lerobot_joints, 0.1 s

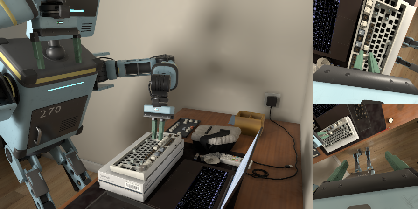R joints 157 32 -78 95 -53 115 -105, 400 -149 1216, 1 0 -100, 0 -100 0, 110. L joints 125 44 -96 108 -85 70 -14, 517 147 893, 10 -28 -96, -97 -24 -3, 15. Torso joints 360. Base. Camera 1073 -561 1319, -59 75 -31, 79 61 -2
{"right_j1.pos": 157.2, "right_j2.pos": 32.1, "right_j3.pos": -78.0, "right_j4.pos": 95.0, "right_j5.pos": -53.0, "right_j6.pos": 115.4, "right_j7.pos": -105.0, "right_grip.pos": 100, "left_j1.pos": 125.0, "left_j2.pos": 44.4, "left_j3.pos": -95.8, "left_j4.pos": 107.7, "left_j5.pos": -85.4, "left_j6.pos": 69.6, "left_j7.pos": -13.8, "left_grip.pos": 14, "t1.pos": 360.4, "forward.pos": 0.0, "left.pos": 0.0, "turn_left.pos": 0.0}

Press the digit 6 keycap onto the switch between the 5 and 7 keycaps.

{"right_j1.pos": 157.5, "right_j2.pos": 31.9, "right_j3.pos": -77.8, "right_j4.pos": 94.8, "right_j5.pos": -52.9, "right_j6.pos": 115.6, "right_j7.pos": -105.0, "right_grip.pos": 100, "left_j1.pos": 124.8, "left_j2.pos": 44.2, "left_j3.pos": -96.3, "left_j4.pos": 107.5, "left_j5.pos": -85.5, "left_j6.pos": 68.0, "left_j7.pos": -17.3, "left_grip.pos": 12, "t1.pos": 358.6, "forward.pos": 0.0, "left.pos": -0.1, "turn_left.pos": 0.0}
